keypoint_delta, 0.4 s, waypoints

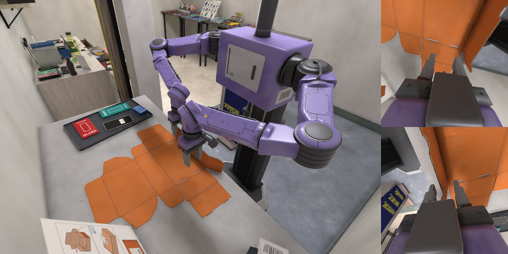R -53 598 706, -2 100 0, -84 -1 -53, 45. L 8 556 491, 2 100 -2, 75 0 66, 45. Base. Camera 1465, 0 63 78, 100 0 0

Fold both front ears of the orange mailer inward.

R500505527480504490467491521 L574502533505497504552495470 B500500500
